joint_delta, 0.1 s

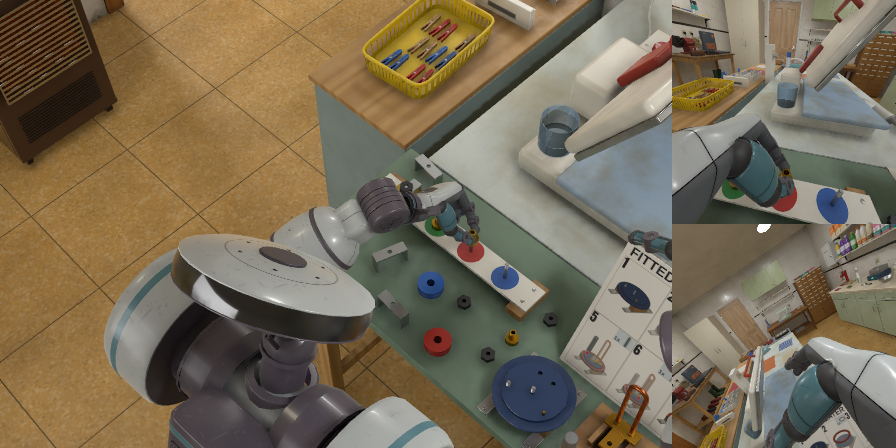R joints 58 75 -7 131 -110 62 -77, 618 -284 1386, 43 77 -47, 87 -50 -2, 119, tips 21 -14 152, 30 130 154, 6 130 155. L joints 31 26 -17 117 22 -69 62, 694 139 898, 20 -55 -81, -93 -36 1, 1, tips 21 -41 153, 25 -70 155, 9 -55 79. Torso joints 504. Camera -258 -520 2547, 39 44 -81, 68 -73 -6

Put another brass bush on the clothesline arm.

Rt500500500 L496499499496498507498499t504483495i503517494m500500500
